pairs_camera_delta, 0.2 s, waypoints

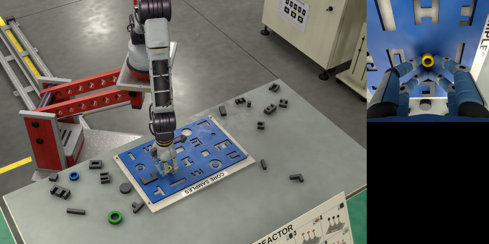R -69 176 1859, -1 72 70, 54 59 -60, 19, tips 18 -18 147, 18 18 147, -18 6 143, -18 -5 143. Base. Camera 1443, 1 -72 -69

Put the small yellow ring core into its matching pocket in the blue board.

position x=+0 y=+1 z=+1 rotation rx=-0.2 ry=-0.2 rz=+0.1 grip=+3 thumb thumb_x=+0 thumb_y=-1 thumb_z=+0 index index_x=+0 index_y=+1 index_z=+0 middle middle_x=+0 middle_y=+1 middle_z=+0 ring ring_x=+0 ring_y=-1 ring_z=+0 | base forward=+0 left=+0 turn_left=+0.0
